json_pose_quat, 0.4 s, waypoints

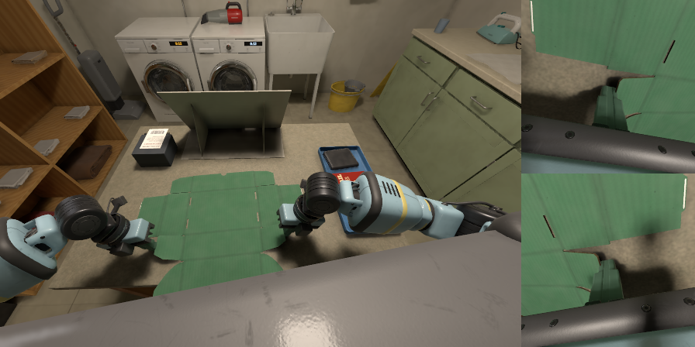R 353 -127 21, 1 28 -96, -7 -96 -28, 0. L 377 252 20, -3 -27 -96, -6 -96 27, 0. Base. Head -10 52. Camera 150 -13 576, 61 -11 -78, -18 -98 0
{"right": {"position": [0.353, -0.127, 0.021], "rotation": [0.144, -0.989, 0.037, 0.000], "gripper": 0.000}, "left": {"position": [0.377, 0.252, 0.020], "rotation": [0.137, 0.990, -0.032, -0.009], "gripper": 0.000}, "base": [0.000, 0.000, 0.000], "head": [-0.178, 0.900]}

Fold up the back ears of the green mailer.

{"right": {"position": [0.353, -0.100, 0.042], "rotation": [0.238, -0.971, 0.040, -0.006]}, "left": {"position": [0.375, 0.223, 0.041], "rotation": [0.231, 0.972, -0.032, -0.010]}, "head": [-0.176, 0.899]}
